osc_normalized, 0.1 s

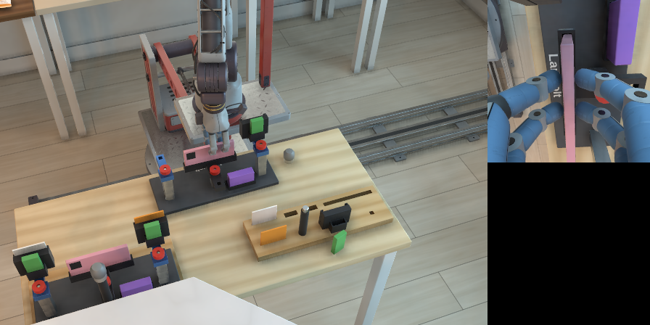R 581 -94 121, 0 0 -100, 100 -4 0, 11, tips 18 -14 146, 18 14 146, -18 14 146, -18 -13 147. Base. Camera 1684 -419 1311, -63 23 -74, 35 94 0

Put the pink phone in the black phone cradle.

[0.000, 0.000, 0.000, 0.000, 0.000, 0.000, 0.70, 0.000, 0.000, 0.000, 0.000, 0.000, 0.000, 0.000, -0.006, 0.001, 0.000, 0.006, 0.001, 0.000, 0.000, 0.000]
